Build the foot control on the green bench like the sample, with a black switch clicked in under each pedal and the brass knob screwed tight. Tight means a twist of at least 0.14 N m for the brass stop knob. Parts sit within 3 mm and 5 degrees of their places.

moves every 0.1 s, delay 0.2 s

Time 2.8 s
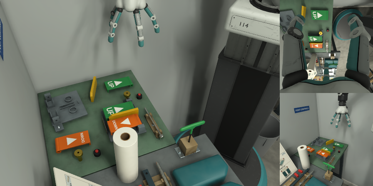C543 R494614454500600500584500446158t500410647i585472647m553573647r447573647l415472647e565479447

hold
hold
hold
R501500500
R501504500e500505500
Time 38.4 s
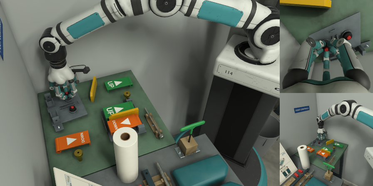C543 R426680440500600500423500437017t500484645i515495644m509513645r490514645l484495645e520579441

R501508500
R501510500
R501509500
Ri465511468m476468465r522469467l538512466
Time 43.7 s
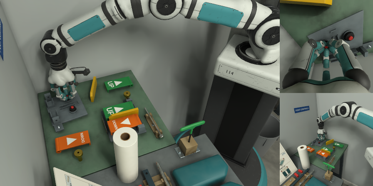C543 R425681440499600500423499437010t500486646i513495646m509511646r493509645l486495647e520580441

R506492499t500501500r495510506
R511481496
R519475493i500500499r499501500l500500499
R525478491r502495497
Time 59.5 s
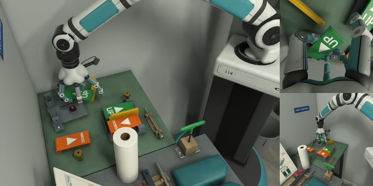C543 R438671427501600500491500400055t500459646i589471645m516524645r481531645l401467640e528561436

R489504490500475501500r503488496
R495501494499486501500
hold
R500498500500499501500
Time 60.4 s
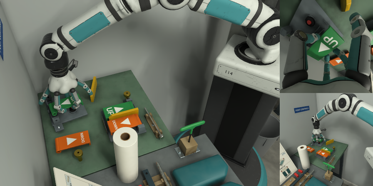C543 R432674422500600500532500405055t500459646i589471645m516524645r480531645l401467640e525568433

R501504500500502501500
R501509500500504502500m497481492r502489497
R502511499
R502510499
R502508499
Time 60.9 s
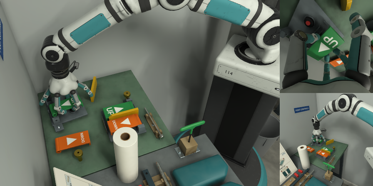C543 R432677422498600500529500404055t500459646i589471645m516524645r480531646l401467640e524569433

R501505500
Rt501522491r501489497
hold
R502499500
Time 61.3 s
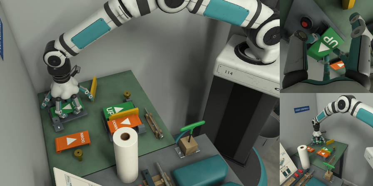C543 R432680421498600500529501404055t500459646i589471645m516524645r480531646l401467640e524571433

hold
Rt501517494m497485494r501493498
R501499500500501500500t500506498m499495498r500497499
Rt500499500m501500500r500501500
Rm501500500
Rm501501500r499501500
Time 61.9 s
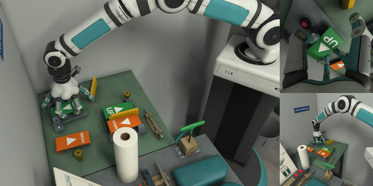C543 R432680421498600500528501404057t500457646i589471645m516524645r479531646l401467640e524571432

Rt500500499
Rt500499500m502502500r498502500
hold
R501498500t500499500m501501500r499501500
R501492500i502499499r499500500l499500499
R502484500i511496494m503504500r498500500l493498495
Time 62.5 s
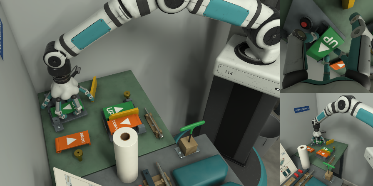C543 R432680421498600500528501404063t500455646i589471645m518527646r478534646l401467640e524571432

R503477499500504500500t500501501i516495491m506507501r498501501l492498494
R504475496500511500500t500499501i515495490m507508501r497502501l492497494
R505483492500526500500t500495501i512496491m507509501r496505501l493498494
R506494490499540500500t500492500i508497493m507509500r494507500l494498494
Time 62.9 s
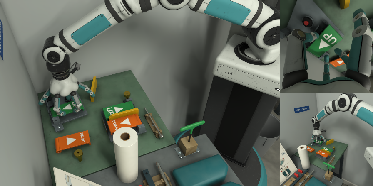C543 R433672420498600500520501402069t500455646i603466637m523532646r476535646l394465635e526566432

R506500489499546500500t500490500i506498495m507510500r493509500
R507502488499547500500t500489500m507510500r493509500l497499497
R508502487499548500500t500489500m507510500r493509500l498499498
R508501487499548500500t500491500m506508500r494508500
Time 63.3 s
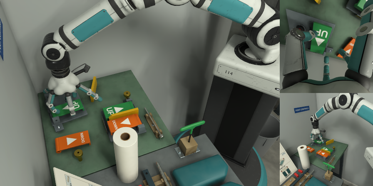C543 R435671416498600500464500407090t500445647i612463630m530542647r469542647l391465633e527564430

R508502487499548500500t500495500l496499496
R508502487499548500500t500499500
R508501487499548500500
R508501487499548500500
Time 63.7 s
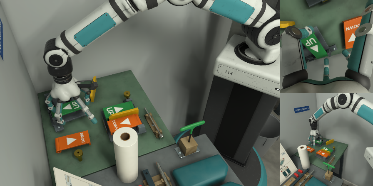C543 R438673410498600500410499455111t500435647i613463629m537551647r463551647l390464632e528563427

R508502487499547500500
R508502487499547499500
R508501488499548499500
R508502488500548500500
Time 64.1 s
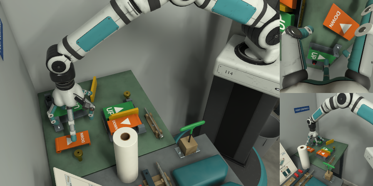C543 R441674404499600500404499527111t500436647i613463629m537551647r463551647l390464632e529562424

R508502487500548500500
R508501487499547500500
R507501488499544500500
R506501489500539500500
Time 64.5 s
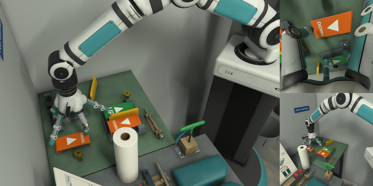C543 R444675398500600500447500585111t500436647i613463629m537551647r463551647l390464632e530562422

R505501492500529500500
R504500496500518500500
R503499499500509500500
hold
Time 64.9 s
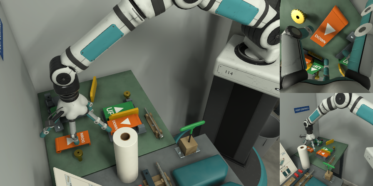C543 R446676394500600500499500600111t500436647i613463629m537551647r463551647l390464632e531562420

R501499500
hold
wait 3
R500505500
R500511501
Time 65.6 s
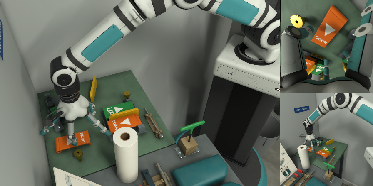C543 R446676394500600500501500600111t500436647i613463629m537551647r463551647l390464632e531562420

R500515501
R500515501
R501513500
R501509500
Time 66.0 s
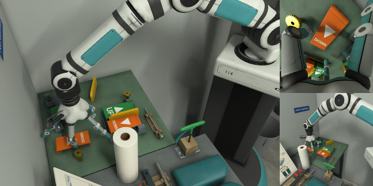C543 R446683394500600500501500600111t500436647i613463629m537551647r463551647l390464632e529566419

R501505500
hold
hold
Rt500502500m499499500r501499500l498499498
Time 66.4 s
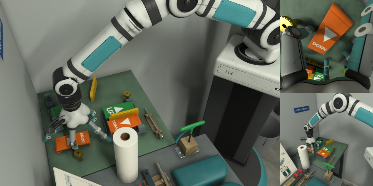C543 R446686394500600500501500600111t500436647i613463629m537551647r463551647l390464632e528567419

Rt500506500m497496500r503496500
Rt500509500m495493500r505493500
Rt500510500m494491500r506491500
Rt500511500m493491500r507491500
Rt500511500m493490500r507491500
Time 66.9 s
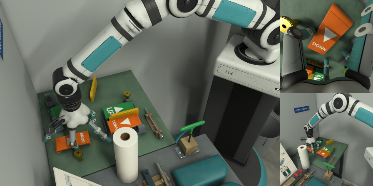C543 R446686394500600500501500600096t500444647i613463629m533545647r467545647l389464631e528567419

Rt500511500m493490500r507491500
Rt500511500m493490500r507491500
Rt500511500m493491500r507490500
Rt500511500m493491500r507490500
